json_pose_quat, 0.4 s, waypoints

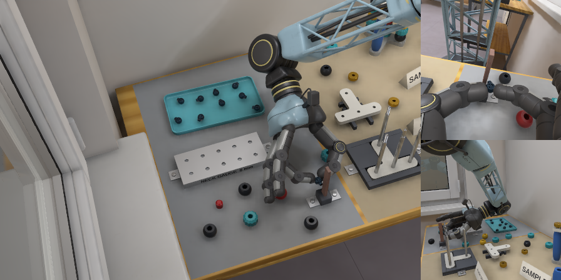R 501 207 833, -92 -7 -38, -14 98 16, 7, tips 0 -17 158, 30 95 176, 0 14 161, -30 95 176. Base. Camera -47 462 1715, 62 -6 -78, -19 -98 -8
{"arm": {"position": [0.501, 0.207, 0.833], "rotation": [0.556, 0.101, -0.825, -0.027], "gripper": 0.007, "thumb": [0.000, -0.017, 0.158], "index": [0.030, 0.095, 0.176], "middle": [0.000, 0.014, 0.161], "ring": [-0.030, 0.095, 0.176]}, "base": [0.000, 0.000, 0.000]}

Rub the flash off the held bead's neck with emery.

{"arm": {"position": [0.502, 0.208, 0.874], "rotation": [0.555, 0.102, -0.825, -0.027], "gripper": 0.000, "thumb": [0.000, -0.008, 0.153], "middle": [0.000, -0.003, 0.151]}}
